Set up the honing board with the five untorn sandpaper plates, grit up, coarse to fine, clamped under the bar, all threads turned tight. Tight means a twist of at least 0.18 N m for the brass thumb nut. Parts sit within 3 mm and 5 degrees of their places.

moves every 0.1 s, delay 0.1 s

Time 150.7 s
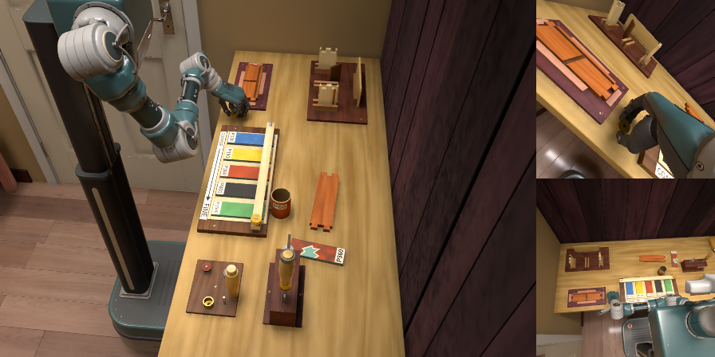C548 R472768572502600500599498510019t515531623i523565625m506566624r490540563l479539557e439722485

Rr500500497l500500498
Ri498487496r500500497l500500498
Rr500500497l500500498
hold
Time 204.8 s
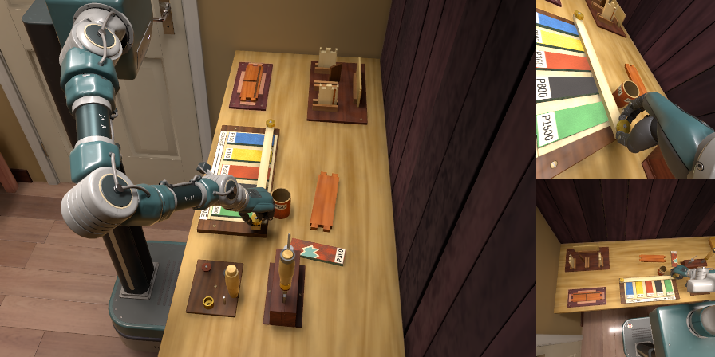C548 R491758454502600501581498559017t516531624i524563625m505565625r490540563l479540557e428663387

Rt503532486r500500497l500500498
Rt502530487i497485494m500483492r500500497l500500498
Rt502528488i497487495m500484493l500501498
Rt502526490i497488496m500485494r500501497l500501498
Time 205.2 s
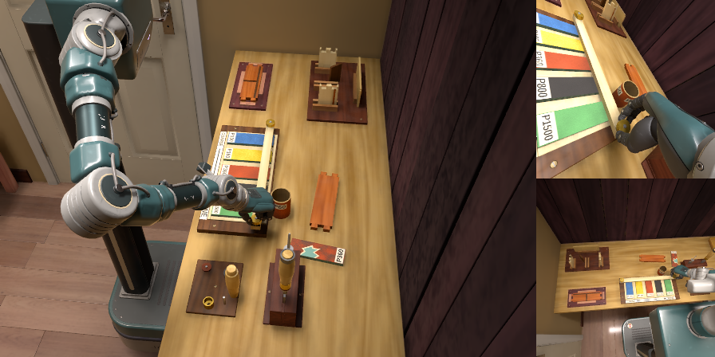C548 R491758454502600501581497559017t516531624i525562625m506565625r490540559l479540554e428663387

R499499501500504500500t501524490i497489496m499486494l500501498
R499499501500511500500t501523491l500501498
R499499500500517500500t501523492i498490497m499487495r499501499e494507501
R499499500500520500500t503524491i498489496
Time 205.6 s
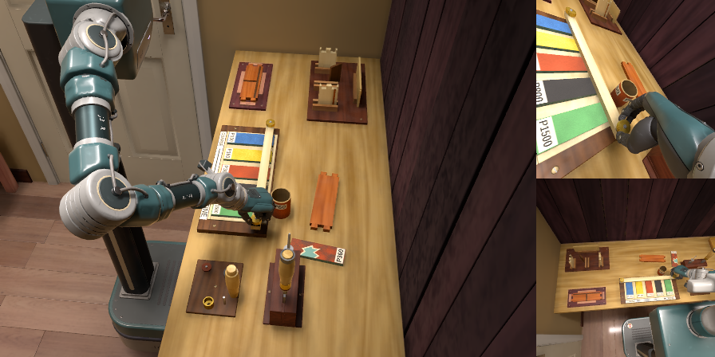C548 R491758455502600501586497551018t514530624i524562625m506565625r490541557l478542552e427664387

R500499500500521500500t504525491m500485494r499501499
R500499499499521500500r500501499
R499499499499521500500t505525490
R499499499499521500500t506526490
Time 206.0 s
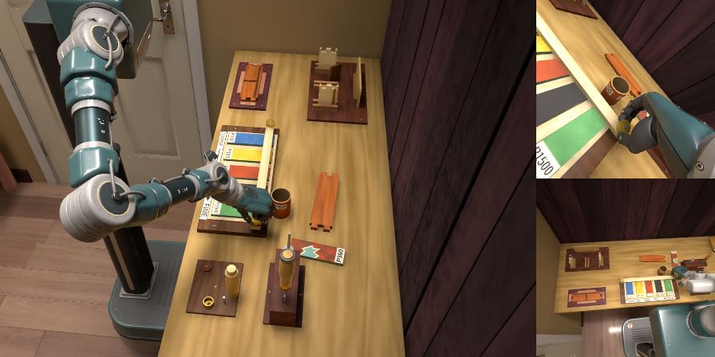C548 R491758455502600501597498522018t513530624i524561625m507566626r490542556l478542551e425669388

R498499499500521500500
R498499499500520500500
R498499499499520500500
R498499499499521500500t506526490i497489496m498484493e508511506
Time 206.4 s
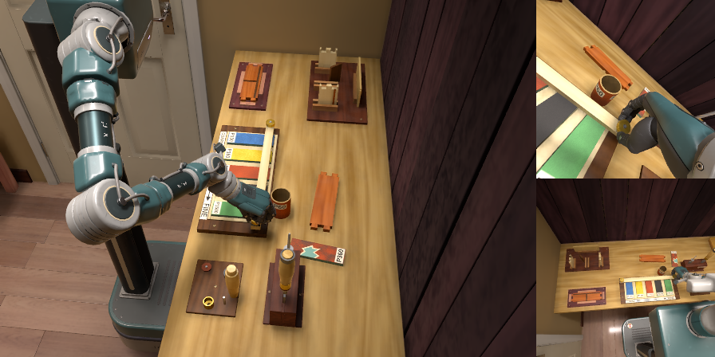C548 R492758455503600501600497498018t514531624i524562625m508566626r490543556l478542551e426673389

R497499499499521501500
R497499499499521501500
R497500499499521501500
R496499499500521500500t507527490i498488496m499483493
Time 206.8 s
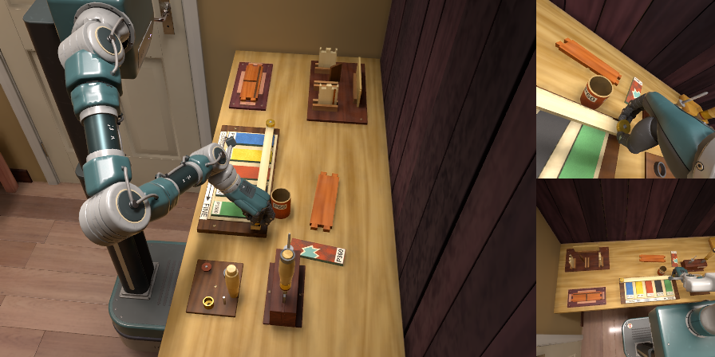C548 R492758455503600501594498467018t514531624i524562625m507566626r490543556l478542551e430680393

R496499498500521501500
R496500499499521501500
R496500499499521501500
R495500500499521501500t507525490
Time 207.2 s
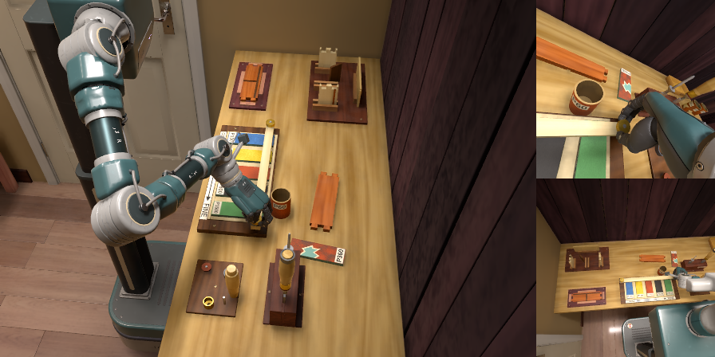C548 R492758455503600500584498445018t515531624i525562625m508566626r490543556l478542551e432684396

R495500500500521501500e510512511
R495500500499520501500t507524491i497489496m498484493
R495500500499516501500
R494500500
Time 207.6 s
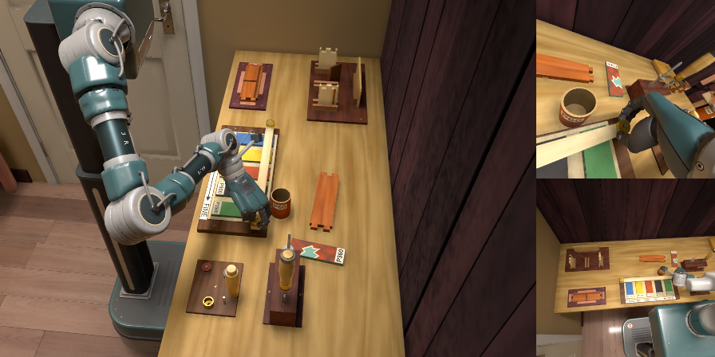C548 R492758455503600500566498425018t514531624i525562625m507567626r490543556l478542551e435690401

R494500500500504502500
R495500500
Rt508523491i496486495
Rt506518494i497489497m499487495
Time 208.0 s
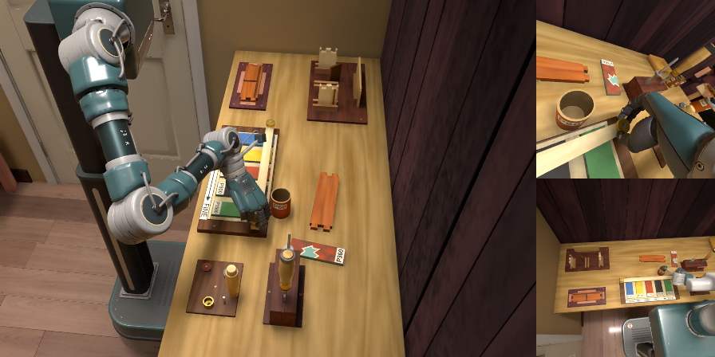C548 R491758455502600500562499422018t515532624i526563625m506566626r490543556l478542551e436692402

R496500500t502506498i499496499m500496498
R498500500t500499500i500501500m500501500
R499500501t500499500i499501500m500502500
R500500501500499500500t500499500i499502500m500502500
R500500502500492500500t500498500i499502500m500503500
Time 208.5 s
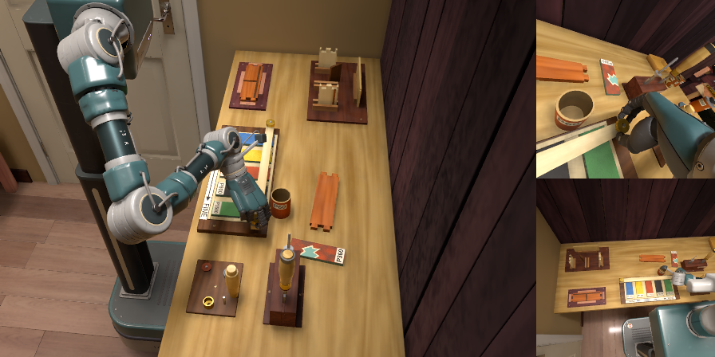C548 R491758454502600500562499421022t515529624i527566626m506568626r490543556l478542551e436692402

R499500501500484500500t500494500i499505500m500505500r500499501l500499501
R499500501500480500500t500493500m500503500r500497503l500500503
R499499501500479500500t500495500i499503499r500498506l500499504
R499499502500479500500l501497504
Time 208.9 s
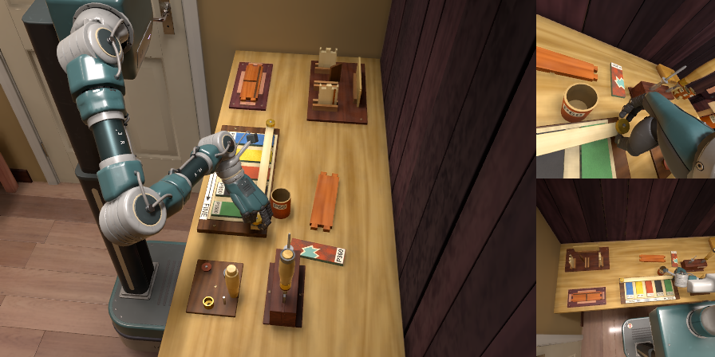C548 R491758454502600500577499436033t514523624i525571626m506572626r490540558l478541553e434689399

R499499501500479500500i499500500m500499500r500500503l501498504e493481487
R499500501500480500500t501500500r500500502l501499504
R499500501500480500500r500500502
R498500501500480500500r500500502
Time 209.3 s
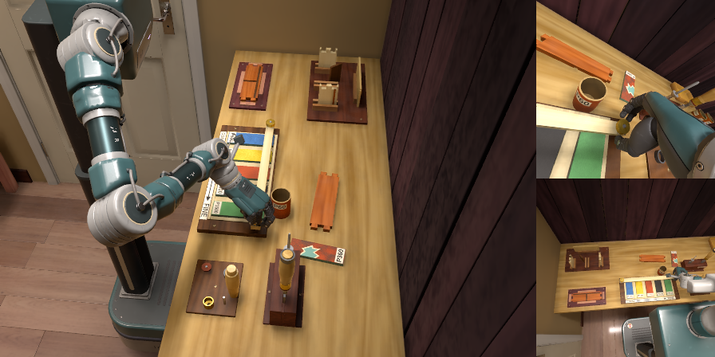C548 R492758455502600500593498464033t515522624i524571626m506571626r490540563l479539559e431681394

R498499501500479500500r500500502l500500501
R499499501500479500500r500500502
R499499501500479500500
R500499500500480499500
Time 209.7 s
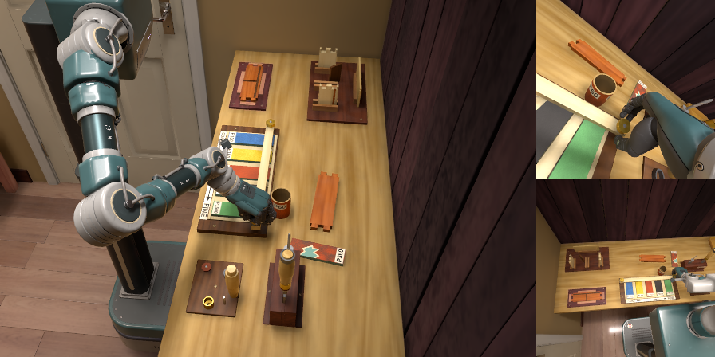C548 R491758455502600500600498492033t515522624i524571626m506571626r490540566l479539560e428675390

R499499500500480499500
R499500501500480500500
R499500501500481500500
R500499501501488500500
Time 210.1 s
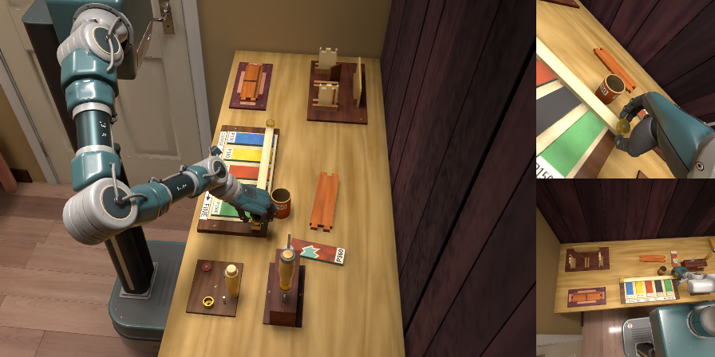C548 R491758455502600500599498517033t515522624i524571626m506571626r490540566l479539560e426671389

R499499500501495500500
R499499501500499500500
hold
hold
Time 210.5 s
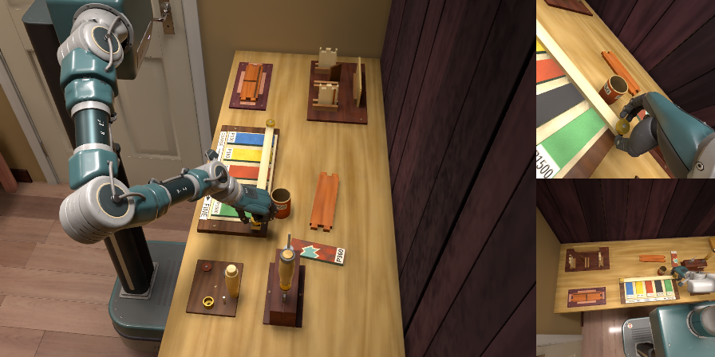C548 R491758454502600501597497525033t515522624i524571626m506571626r490540566l479539560e425669388

Rt500505501i499494500m500494500
Rt500510501i499489500
Rt500510500i500494500m500494500
Rt500506500i500497500m500499500
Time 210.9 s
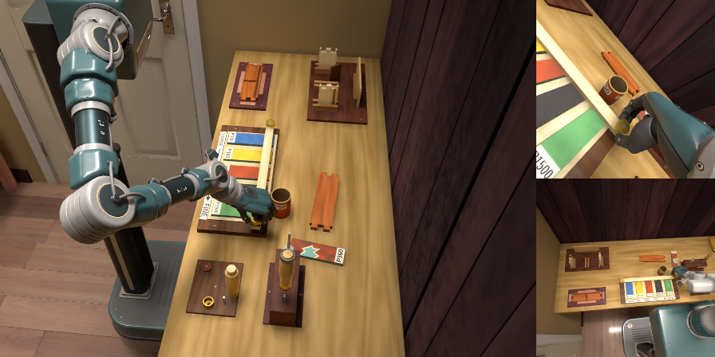C548 R492758454502600501597497525022t515528625i524564626m506566626r490540566l479539560e425669388

Rt500508497i499495498m500495498
Rt502521492i498488496m500489495r500501498l500501498
Rt503531487i497483494m499483493r500500497l501500497
Rt503529488m499484493r500500497l501501497
Rt503531487i498483494m499484493r500500497l501501497
Rt503530487r500500497
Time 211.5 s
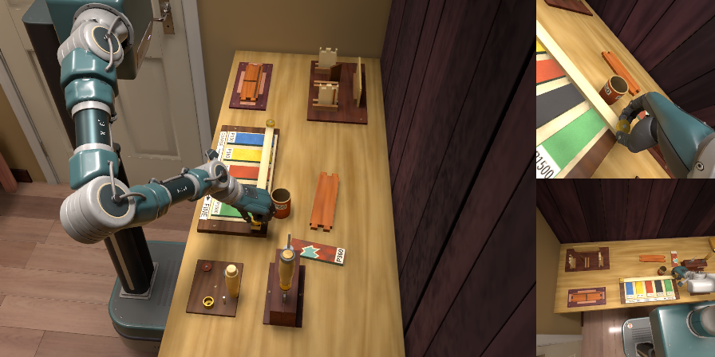C548 R491758455502600501597497525018t515531624i523563625m506565625r490540563l479539557e425669388

Rr500500497l500500498
Rt502528488i497485494m500485493r500500497l500500498
R499499501500504500500t502527490i497485495m500485494l500500498
R499499501500511500500t502526490i497486495m499486494r500501497l500501498e503502501
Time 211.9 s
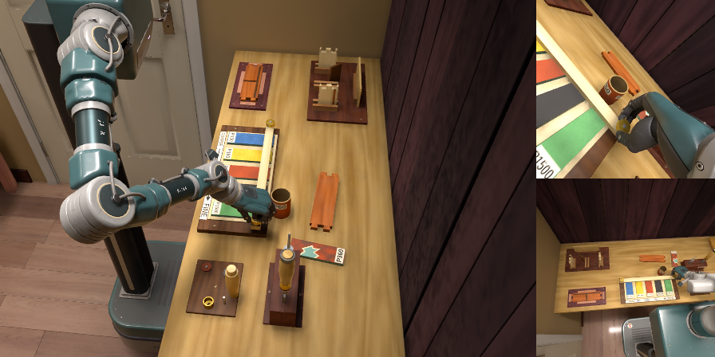C548 R491758454502600501597497524018t516531624i524563625m506565625r490540560l479540554e425669388

R499499501500516500500t502525490l500501498
R499499500500518500500t503524491i497487496m499486494
R498499499499518500500i498488496r499501499l500501499
R498499499499519500500t506523492
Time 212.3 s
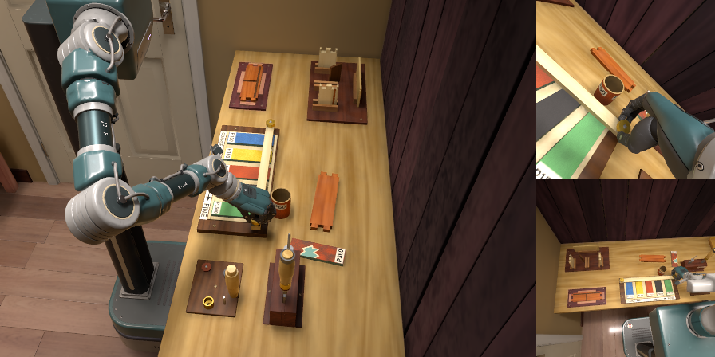C548 R491758455502600501600498503018t512531624i524562625m507566626r490541557l478541552e427673390

R498500499499519500500t508523492r500502499
R498500498500519500500i497489496
R498499498500519500500t510523492
R498499499499520501500
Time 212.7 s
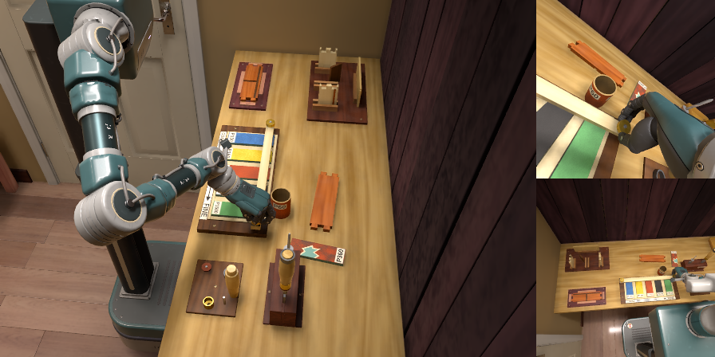C548 R491758455503600501598498479018t510531624i525561625m507567626r490543556l478542551e429678392

R497500498499520501500
R497500498499520501500t512523492
R496500497499520500500t514523492m499484493
R496500497499520500500e509511509
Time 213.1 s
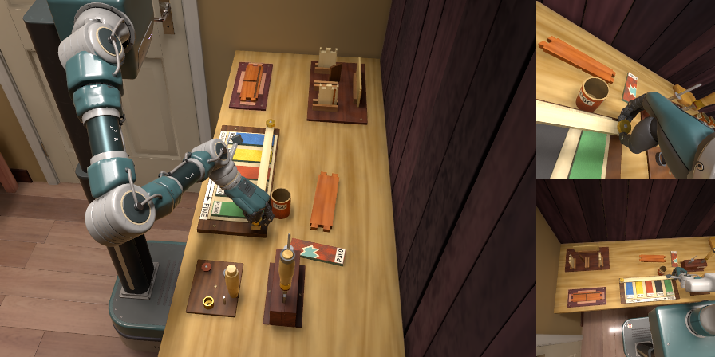C548 R492758455502600501589498455017t508532623i525561625m507568626r490543556l478542551e431684396

R496500496499520501500t512522492m499482492
R495500495499520501500t504520492i497489496m498479491
R493500495499520501500t495516493m499483494
R491500495499520501500
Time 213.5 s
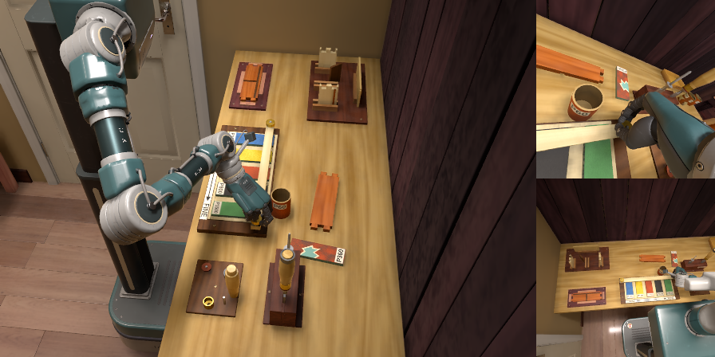C548 R493758456503600501577498436005t525542621i524556624m507567625r490543556l478542551e434688399

R490500496499516502500t493511496
R489501498499509502500t493507498i499493498m499487495
Rt492502499i499495498m498487495
Rt492499501i499496499m498489496
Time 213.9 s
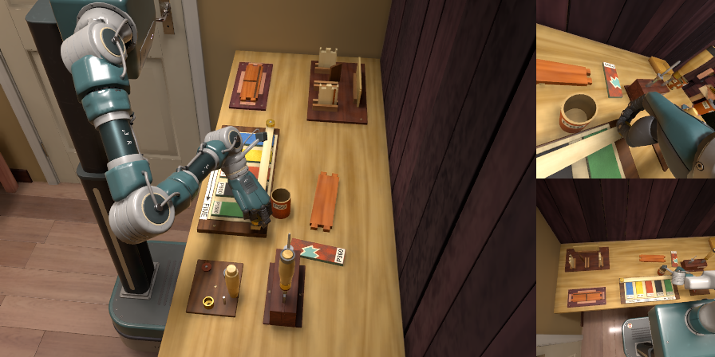C548 R493757455504600501562498422000t526549619i524556624m507566626r490543556l478542551e436692402

Rt491496502i499498499m499490496
Rt492494503m499491497r499500500
R490502498t491490504i499502500m499494498r499499502l501499501
R492502499t490482505i500508501m499501499r500499503l501499503
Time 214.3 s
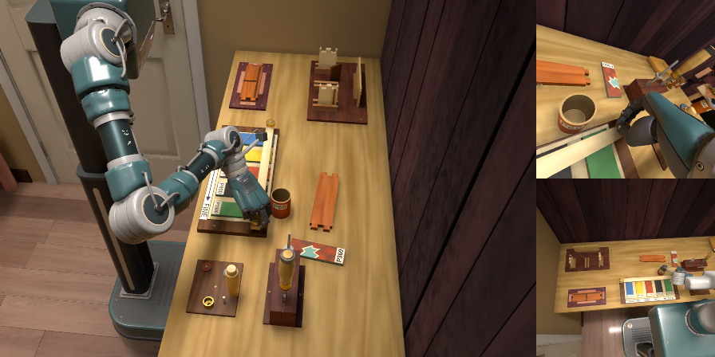C548 R493757455504600501562498422000t527547619i524558624m507566626r490543556l478542551e436692402

R493503500t490476505i501512501m500505499r500498508l501497506
R494503501499499502500t489474505i500511500m500505499r500499505l501498506
R494504501499492502500t487472505i500506500m500504500
R495506500500484503500t486473504r500500502l500500502
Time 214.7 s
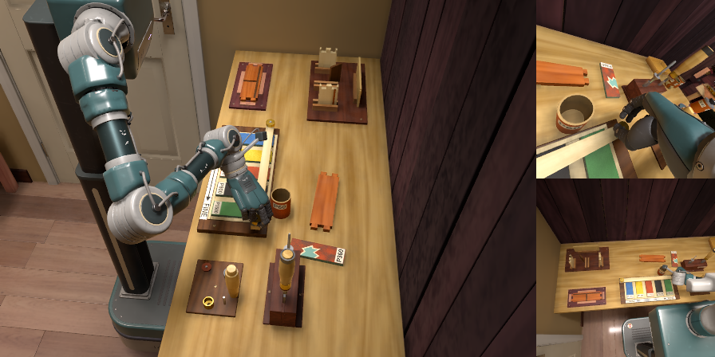C548 R492757455503600500562498422024t523531623i524570625m506570625r490541563l479539557e436692402

R500501500500480501500t493493500r500500502l500500502
R501500501500479500500t498504500r500500502e494482487
R500499502500479500500t501507500r500500502
R499499501500479500500
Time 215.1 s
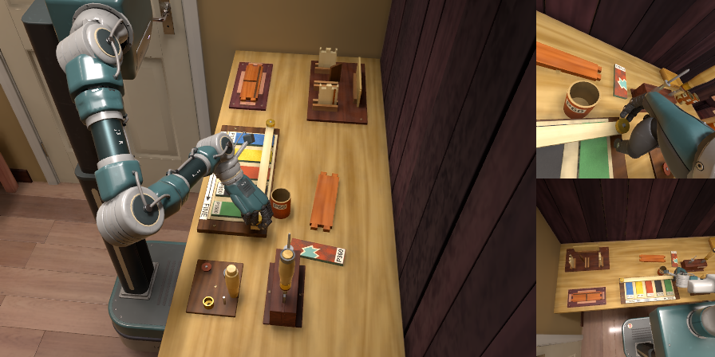C548 R492758454502600500583499445036t514520625i524571625m506571625r490541565l479539560e433685397

R498499501500479500500r500499501
R499499501500480499500
R499499501500480500500
R499500501500480500500
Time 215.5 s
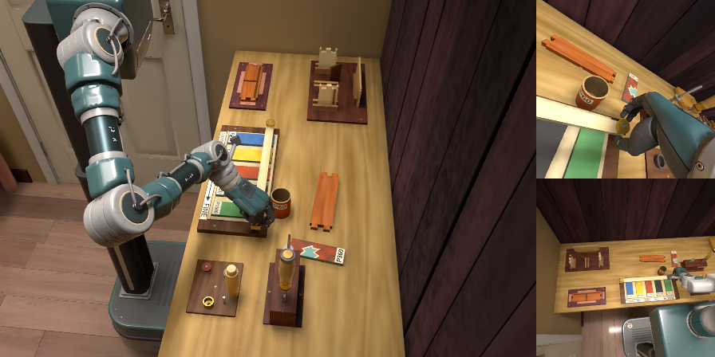C548 R491758454502600500594498467034t515522625i524571625m506571625r490540566l479539560e431681394

R499500501500479500500
R499500501501479500500
R499499501501479500500
R499499500500480499500
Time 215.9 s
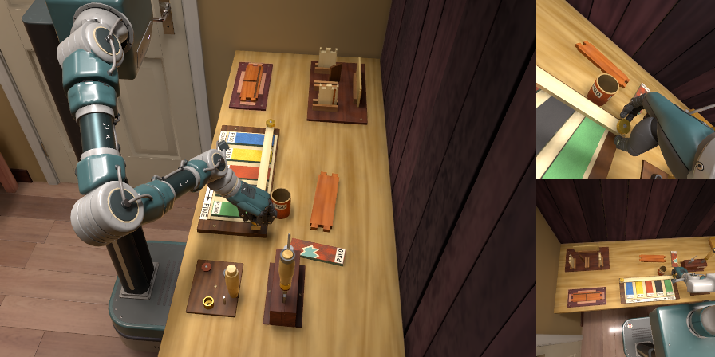C548 R491758455502600500600498496034t515522625i524571625m506571625r490540566l479539560e427675391

R499499501500480499500e497484494
R499499501500481500500
R500499501500488500500
R499500500500495500500
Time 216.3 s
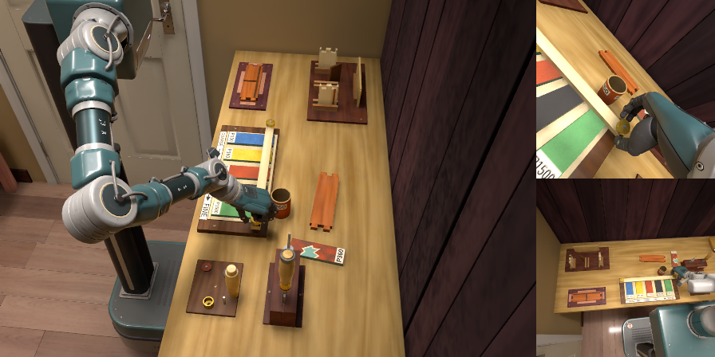C548 R491758454502600500597498523034t515522625i524571625m506571625r490540566l479539560e426669388

hold
hold
hold
Rt500506500i500495500m500494500
Rt500511500i500489500m500489500
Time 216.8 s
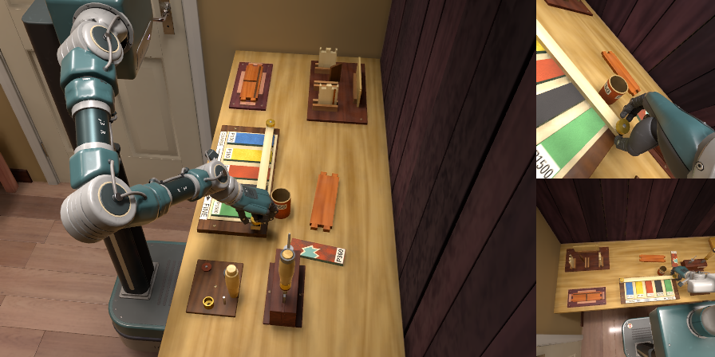C548 R491758454502600501597497525033t515522625i524571625m506571625r490540566l479539560e426669388

Rt501511498i499495499m500495498r500500499l500500499
Rt502523492i498490497m500490495r500500497l500500497
Rt504535484i497485494m499484492l501500497
Rt503527489i498487496m499486494r500500497
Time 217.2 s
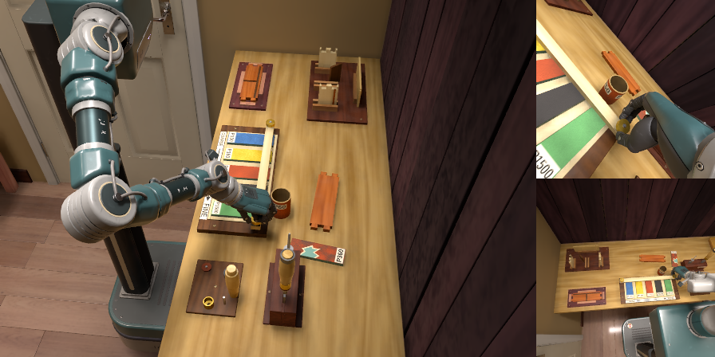C548 R491758454502600501597498525019t515531624i523565625m506566625r490540564l478539558e426669388

Rt502525490i499486495m499485494r500500497l501501497
Rt503527489i499485495m500484494
Rt502526489i498486495r500500497l500500498
Rt502526490i498487496m500486494r500501497l500500498
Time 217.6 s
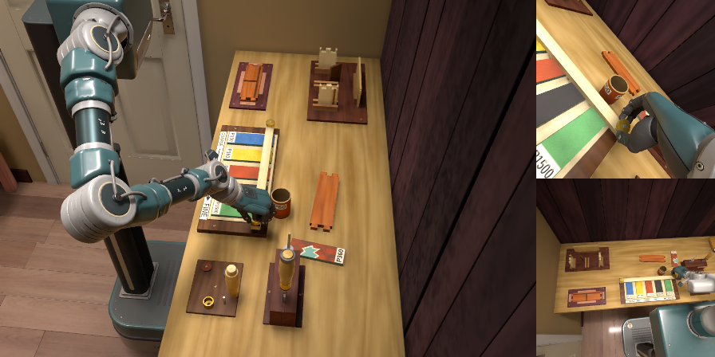C548 R491758454502600501597498525018t515531624i524564625m506565625r490540561l479540555e426669388

Rt502525490i498488496l500500498
Rr500501498l500501498
R499499501500504500500t502524491m499487495r500501498l500501498
R499499501500511500500i498489497
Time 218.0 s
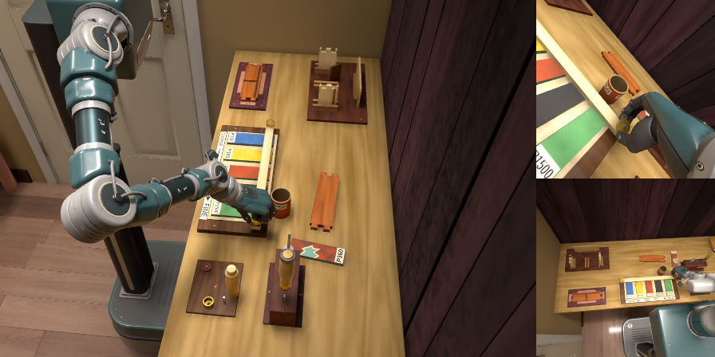C548 R491758454502600501597498524018t515531624i524564625m506565625r490541558l479540552e426669388

R499499501500516500500
R499499501500518500500t503527489i498488496m500485494r499501499l500501499
R499499500500519500500t505529487i498487495m500483492
R499499500499519500500t507531486i497486495m500481492r500501499
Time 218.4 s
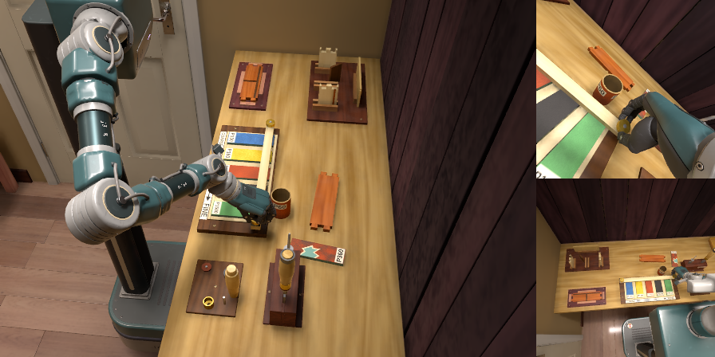C548 R491758455502600501600498503018t512531624i524563625m506567625r490542556l478541551e426672389

R499499499499519500500r500501499
R498499499499519500500t509530487
R498499498500519500500t511530488i497488496
R497499498500519500500t513528488i497489496m497481491
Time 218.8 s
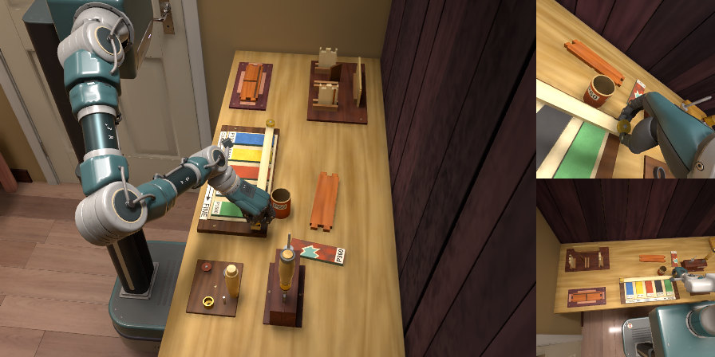C548 R492758455503600501598497478017t508532623i524562624m508567626r490543556l478542551e428677392

R497499498499519501500t514527489i497490496e509510507
R497500498499519501500t515525490i497490496m498483492
R497500497499520501500
R497500498499520501500t516525490
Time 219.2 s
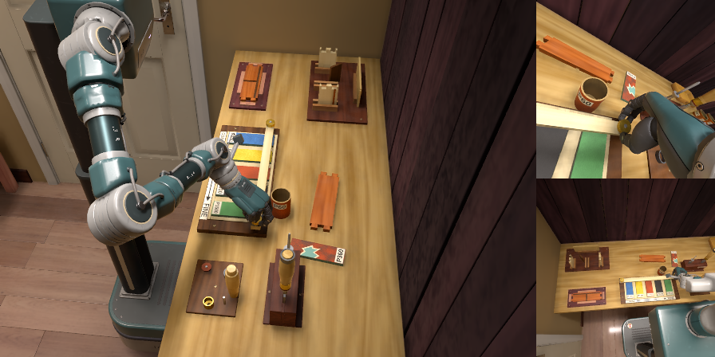C548 R491758454502600500589498455017t510532623i525564625m505565625r490543556l478542551e431682395

R498500502500519500500t512527489i497484495m500487495
R499499503500519500500t511528488i496479493m501491496
R499499503500519500500
R499500503500519501500
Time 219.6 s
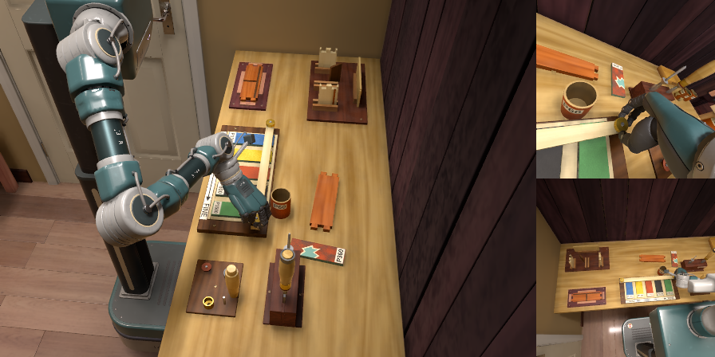C548 R491758454502600500572499431015t510534623i526567625m506561623r490543555l478542551e434689400

R498499503500515500500t514526489
R500499504500508500500m500493497
Rt513523490m500494498
Rt513522491m500501501
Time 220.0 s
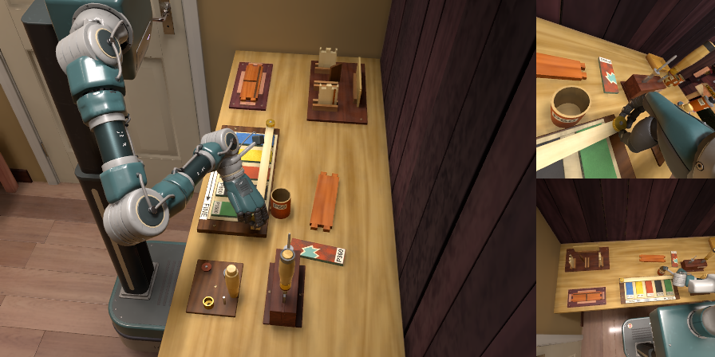C548 R490758453501600500562499421010t512536622i525567626m506555621r490543555l478542551e435692402

Rt513521491i496480493
Rt510515494i497485495
R503499505t504505499i499495499
R504499505t500499500i501500500
R505499505i500501500m500501500e505497500
R505498505t501499500i500501500m500502500
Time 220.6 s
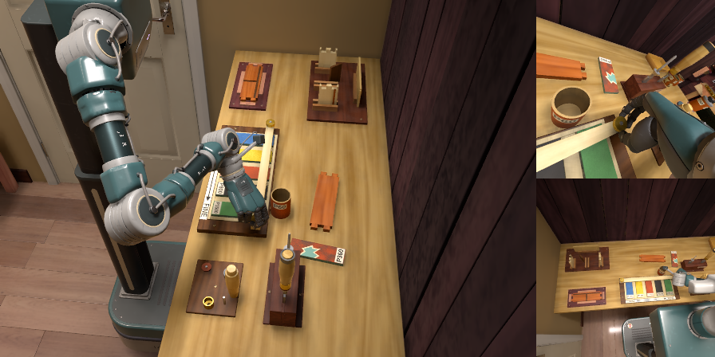C548 R490758454501600499561499421013t511534623i525569626m506556622r490543556l478542551e436692402

R505494505t502498500i500502500m501503500
R505487505t502493500i500505499m501509501r500499502l500499501
R505475504t504485501i499511499m501518502l501497503
R505463504t503481502i499514500m502526502r500500505l500499504
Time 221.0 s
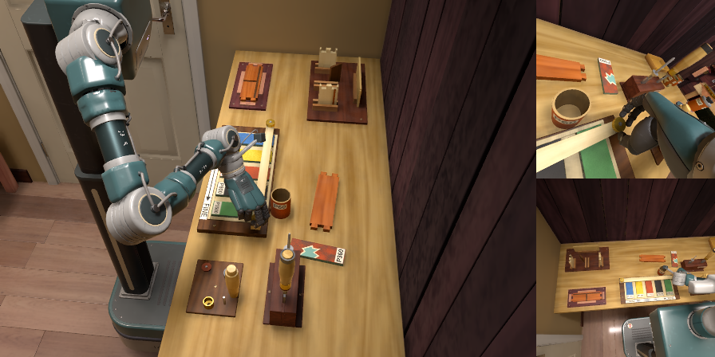C548 R490755454501600500561499421023t512529623i525573625m506563623r490542557l478541551e437691402

R501454502t502481501i499515500m501524501r500499504l500499503
R499449501t501486500m500514501r500499507l501499505e506482491
R497449500i500503500m499504501l501499504e507482492
R498454501r500499504l501500504e508484494
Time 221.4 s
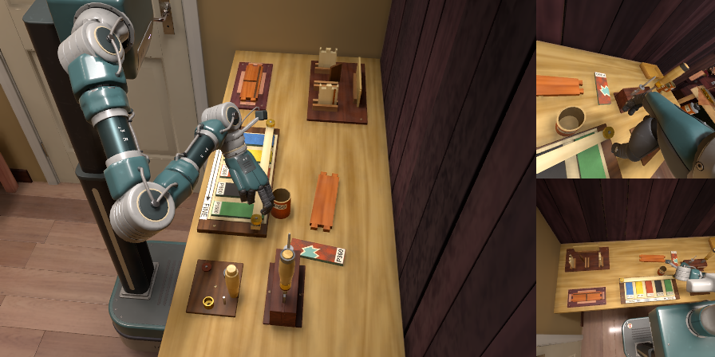C548 R491734454502600500562499422067t515507624i524589625m507589625r490541564l479539557e440684399

R499463502i500499500l500500502
R500471502
R500480501e506488497
R499487501e506486496
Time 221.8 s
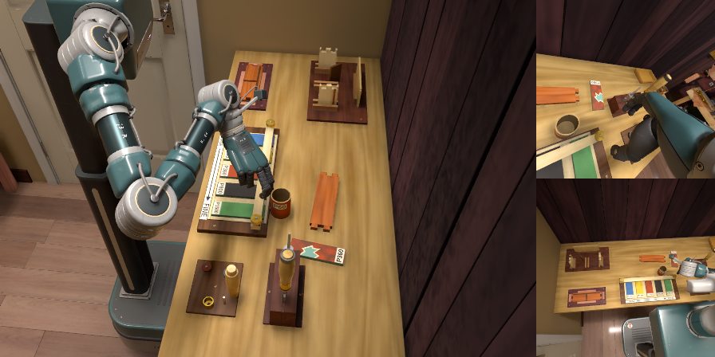C548 R491723454502600500562499422067t515506624i524588625m506588625r490540566l478539559e442682398

R499494501
hold
hold
hold
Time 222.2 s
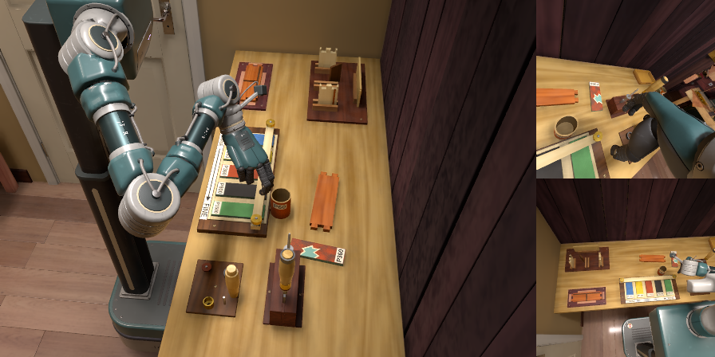C548 R491721454502600500562499422067t515506624i524588625m506588625r490540566l478539559e444678398

R499499501
hold
hold
hold
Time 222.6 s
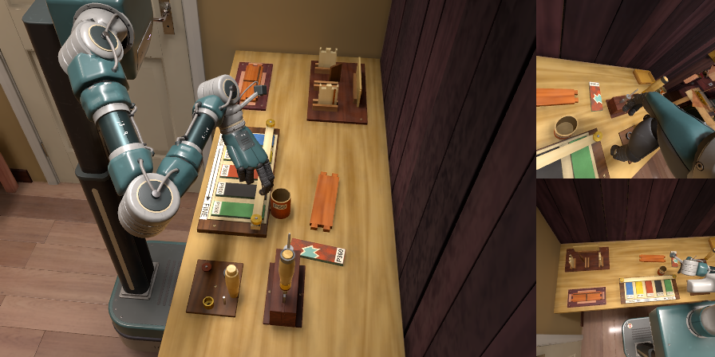C548 R491721454501600500562499422067t515506624i524588625m506588625r490540566l478539559e444678398

hold
hold
hold
hold
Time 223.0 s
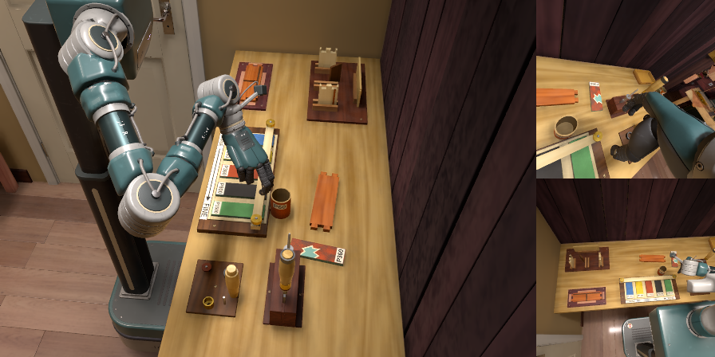C548 R491721454501600500562499422067t515506624i524588625m506588625r490540566l478539559e444678398

done
